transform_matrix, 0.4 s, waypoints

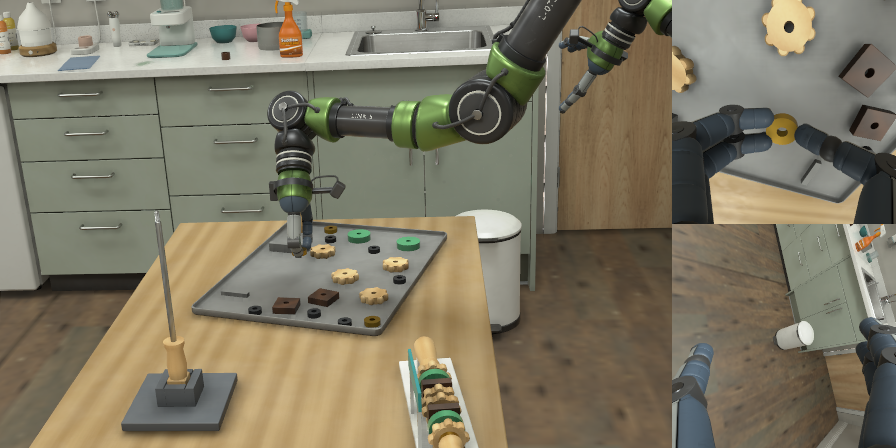R 496 -231 240, 83 -12 -54, 38 -58 72, 126, tips 0 -75 146, 12 74 147, -12 74 147. L 516 485 55, 0 0 -100, -72 70 0, 16, tips 0 17 128, 12 -16 130, -12 -16 131. Base. Camera -695 1393 675, 72 -59 -35, -65 -76 -6
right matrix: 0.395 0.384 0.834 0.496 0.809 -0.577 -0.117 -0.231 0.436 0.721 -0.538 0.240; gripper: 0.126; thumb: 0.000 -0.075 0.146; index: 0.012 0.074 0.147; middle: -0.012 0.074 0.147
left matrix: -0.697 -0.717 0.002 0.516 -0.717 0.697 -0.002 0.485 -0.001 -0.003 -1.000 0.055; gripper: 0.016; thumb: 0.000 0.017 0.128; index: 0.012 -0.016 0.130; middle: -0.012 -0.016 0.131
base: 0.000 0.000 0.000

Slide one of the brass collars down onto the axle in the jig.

right matrix: 0.395 0.384 0.834 0.496 0.808 -0.577 -0.117 -0.230 0.437 0.721 -0.539 0.240
left matrix: -0.697 -0.717 0.000 0.461 -0.717 0.697 -0.003 0.588 0.003 -0.002 -1.000 0.158; gripper: 0.002; thumb: 0.000 0.013 0.126; index: 0.012 -0.013 0.129; middle: -0.012 -0.014 0.129
